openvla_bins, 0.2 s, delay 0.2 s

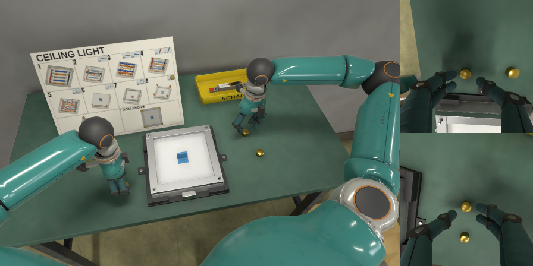R 158 -24 872, 0 59 81, 85 -43 31, 35, tips 0 -26 146, 12 25 147, -12 25 147. L -223 137 749, -1 58 81, -21 -80 57, 35, tips 0 27 145, 12 -26 146, -12 -26 146. Base. Camera 738, 1 -59 -81

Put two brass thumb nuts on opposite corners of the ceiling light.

128 133 135 128 128 128 66 128 128 128 128 128 128 128 128 128 128 133 134 129 126 129 55 128 129 128 128 128 128 128 128 128 128 128 128
